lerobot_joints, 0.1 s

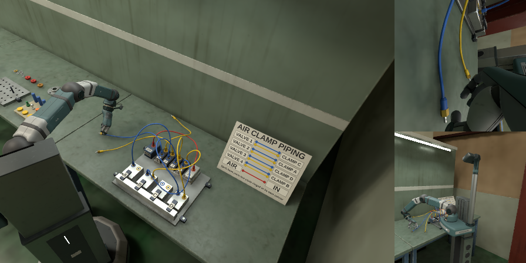R joints 54 73 58 96 134, 351 -379 34, 17 50 -85, -94 33 0, 16, tips 17 25 106, 17 69 108, 6 43 74. Torso joints 700. Base. Camera -829 -119 1156, 54 -48 -70, -59 -80 9
{"j1.pos": 54.2, "j2.pos": 73.1, "j3.pos": 58.4, "j4.pos": 95.7, "j5.pos": 133.9, "grip.pos": 16, "thumb_x.pos": 16.9, "thumb_y.pos": 25.3, "thumb_z.pos": 106.4, "index_x.pos": 17.0, "index_y.pos": 68.8, "index_z.pos": 107.6, "middle_x.pos": 5.8, "middle_y.pos": 43.2, "middle_z.pos": 73.7, "t1.pos": 700.1, "forward.pos": 0.0, "left.pos": 0.0, "turn_left.pos": 0.0}

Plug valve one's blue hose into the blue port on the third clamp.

{"j1.pos": 54.2, "j2.pos": 74.7, "j3.pos": 57.2, "j4.pos": 95.3, "j5.pos": 134.0, "grip.pos": 16, "thumb_x.pos": 16.6, "thumb_y.pos": 25.2, "thumb_z.pos": 106.4, "index_x.pos": 16.6, "index_y.pos": 68.7, "index_z.pos": 107.5, "middle_x.pos": 5.8, "middle_y.pos": 43.2, "middle_z.pos": 73.9, "t1.pos": 699.9, "forward.pos": 0.1, "left.pos": 0.0, "turn_left.pos": 0.0}
